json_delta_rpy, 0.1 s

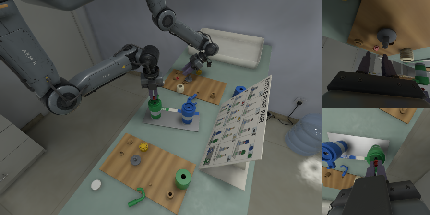R 201 55 171, 0 -1 -100, -84 -54 0, 10. L 219 421 69, -62 -32 -72, 47 -88 -1, 34. Base. Camera 507 -407 724, -33 56 -76, 89 46 -4

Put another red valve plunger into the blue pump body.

{"right": {"position": {"x": 0.5, "y": 0.3, "z": -2.2}, "grip": 0.00}, "left": {"position": {"x": -0.8, "y": 0.5, "z": -2.0}}}
